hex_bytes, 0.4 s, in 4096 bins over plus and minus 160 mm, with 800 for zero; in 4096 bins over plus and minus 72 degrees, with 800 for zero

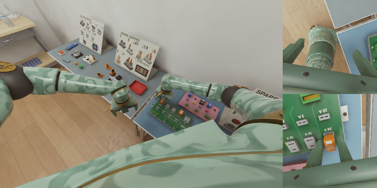R 154 641 377, 1 100 0, -78 0 62, 31. L -90 544 246, 0 100 0, 95 0 30, 110. Base. Camera 701, 0 83 56, 100 0 0

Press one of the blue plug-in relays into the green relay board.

73C77C5187FD7FF9C7B84800800800800800800000800800800
